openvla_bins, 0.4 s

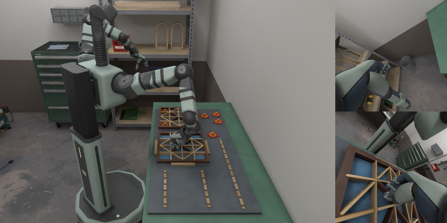R 46 192 1292, 2 84 54, -75 -34 57, 2, tips 13 32 105, 20 47 105, 6 46 105, -8 35 48. L -192 -327 1790, -1 88 48, -70 34 -63, 81, tips 13 10 103, 18 -89 104, 3 -89 105, -11 -90 102. Base. Camera 834, 1 -88 -48

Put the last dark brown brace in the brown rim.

128 135 132 126 130 125 0 129 137 123 127 124 126 128 124 126 128 129 127 128 128 128 128 128 128 255 128 128 128 128 128 128 128 128 128 128 128 128 128 128 128
